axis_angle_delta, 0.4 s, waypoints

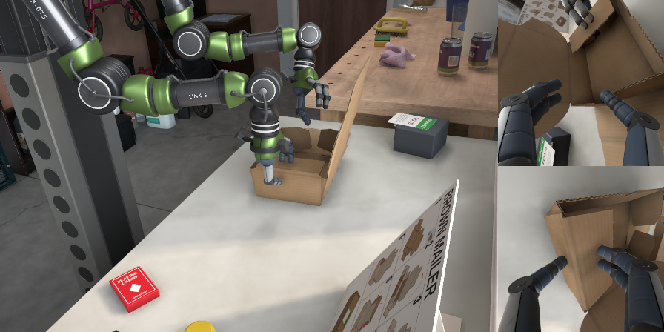R 545 -9 79, 4 52 -85, 4 85 52, 44, tips 0 -29 145, 12 32 146, -12 33 147. L 555 234 130, 46 -74 -49, -60 14 -79, 57, tips 0 38 145, 12 -37 147, -12 -37 147. Base. Camera 884 -858 607, -39 78 -49, 91 40 -8

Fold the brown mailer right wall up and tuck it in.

right position: 0.0 -0.1 -0.2; rotation: -0.98 0.14 -0.15 0.4; gripper: 3.0; thumb: 0.0 0.4 -0.1; index: 0.0 -0.5 -0.1; middle: 0.0 -0.6 -0.1
left position: 0.6 -1.4 0.0; rotation: -0.68 0.62 0.38 20.0; gripper: 5.8; thumb: 0.0 0.0 0.0; index: 0.0 0.0 0.0; middle: 0.0 0.0 0.0
base: 0.0 0.0 0.0
